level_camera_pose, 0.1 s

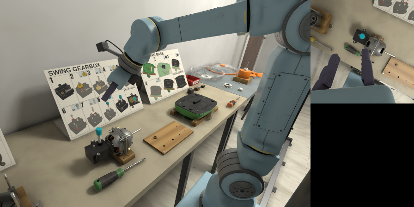R -115 221 487, -54 84 6, 11 0 99, 45. Base. Camera 509, 3 47 88, 100 -7 0
R471555372446584506511500599045 B500500500

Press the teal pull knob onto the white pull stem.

done
